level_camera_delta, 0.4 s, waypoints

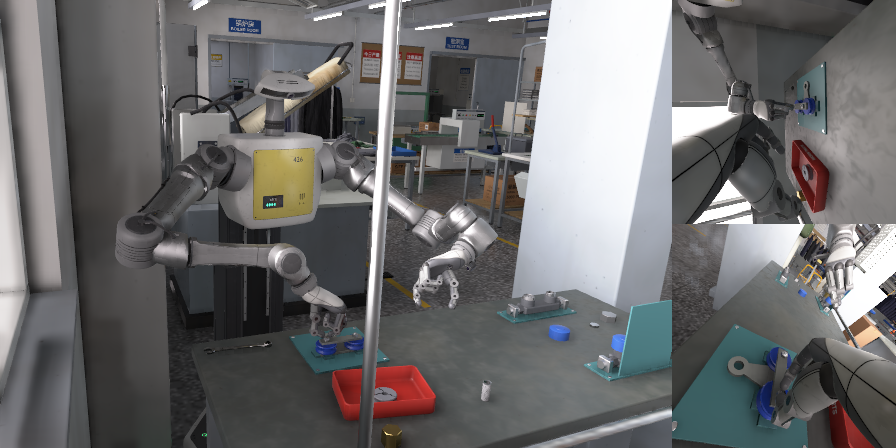R 4 626 1262, -2 100 0, 99 2 14, 0, tips 18 39 123, 20 62 124, 7 49 67, -12 46 61. L 271 525 1270, -11 64 -76, 99 4 -10, 43, tips 12 -10 134, 16 -91 135, 7 -47 80, -11 -43 71. Camera 678, 1 25 97, 100 -4 0

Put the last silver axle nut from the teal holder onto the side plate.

R501502501499599499501t501510496i501492496m500499501r500500500 L500500500500500500501t500501500i500499500m500500500r500500500
